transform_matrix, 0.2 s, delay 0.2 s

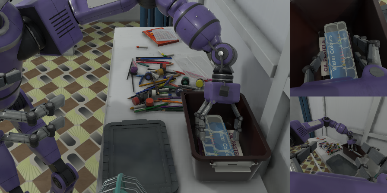R 494 -69 364, -7 100 -7, 98 6 -17, 128. L 686 359 68, 33 -44 -84, -72 -69 8, 99. Camera 960 -269 693, -55 59 -59, 73 68 0
right matrix: 0.162 0.984 -0.071 0.494 0.080 0.058 0.995 -0.069 0.984 -0.167 -0.070 0.364; gripper: 0.128
left matrix: 0.611 -0.722 0.326 0.686 -0.581 -0.688 -0.435 0.359 0.538 0.077 -0.839 0.068; gripper: 0.099

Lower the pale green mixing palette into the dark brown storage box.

right matrix: 0.161 0.984 -0.071 0.493 0.080 0.058 0.995 -0.069 0.984 -0.166 -0.070 0.365
left matrix: 0.647 -0.703 0.296 0.680 -0.534 -0.694 -0.482 0.359 0.545 0.154 -0.825 0.148
